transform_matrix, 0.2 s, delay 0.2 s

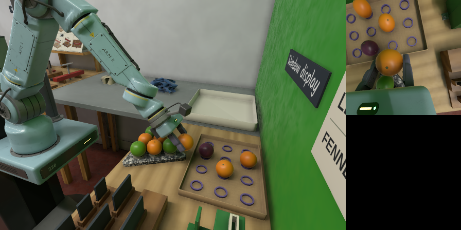R 655 19 102, 67 -8 -73, -3 -100 8, 51. Base. Camera 773 -408 426, -29 85 -45, 94 33 2
matrix: 0.738 -0.030 0.674 0.655 0.030 -0.997 -0.077 0.019 0.674 0.077 -0.735 0.102; gripper: 0.051
base: 0.000 0.000 0.000

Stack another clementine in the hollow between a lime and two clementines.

matrix: 0.791 -0.071 0.608 0.569 -0.020 -0.996 -0.091 0.062 0.612 0.060 -0.789 0.116
